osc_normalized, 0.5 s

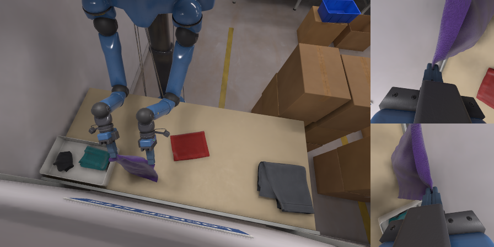R 697 -33 343, 72 31 -62, 65 0 76, 5. L 695 155 344, 74 22 -63, -65 0 -76, 4. Base. Camera 849 344 1186, -41 -7 -91, -18 98 0

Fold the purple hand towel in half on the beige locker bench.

[-0.001, -0.004, 0.040, -0.042, -0.021, -0.002, 0.93, -0.023, 0.008, 0.040, -0.036, -0.009, -0.015, 0.94, 0.000, 0.000, 0.000]
